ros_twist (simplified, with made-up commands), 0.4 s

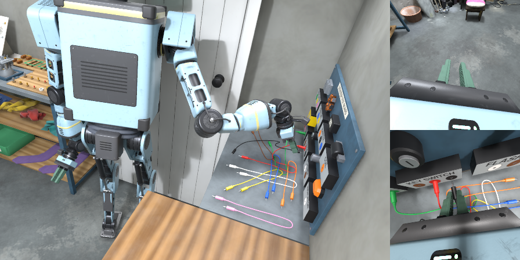R -93 -791 905, -13 -54 -83, -97 23 1, 10. L -120 326 504, -80 26 -55, 42 89 -20, 22. Base. Camera -1047 -377 1598, 82 2 -58, 10 -99 11

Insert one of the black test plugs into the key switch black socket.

right_twist: {linear: {x: -0.007, y: -0.022, z: -0.001}, angular: {x: 0.00, y: 0.00, z: 0.02}}
right_gripper: {position: 0.000}
left_twist: {linear: {x: 0.000, y: 0.000, z: 0.000}, angular: {x: 0.00, y: 0.00, z: 0.00}}
left_gripper: {position: 0.022}
cmd_vel: {linear: {x: 0.000, y: 0.000}, angular: {z: 0.000}}
